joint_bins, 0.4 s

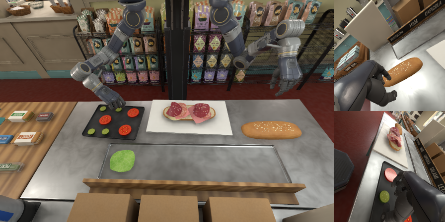R joints 88 45 -76 93 81 -92 -72, 381 -322 31, 0 0 -100, 33 95 0, 29, tips 16 17 107, 16 77 107, 6 44 75, -10 40 66, -21 39 60. L joints 79 39 -40 112 44 -101 -8, 403 425 156, 0 0 -100, -100 -9 0, 18, tips 15 -24 124, 15 -69 125, 6 -43 74, -10 -40 66, -21 -39 60. Torso joints 536. Base. Camera 941 6 617, -67 -7 -74, -5 100 -5

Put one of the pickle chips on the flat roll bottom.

128 127 127 128 127 129 127 75 128 128 128 128 128 128 128 128 128 128 128 128 128 128 128 128 128 128 128 128 128 128 45 128 128 128 128 128 128 128 128 128 128 128 128 128 128 128 128 128 128 128
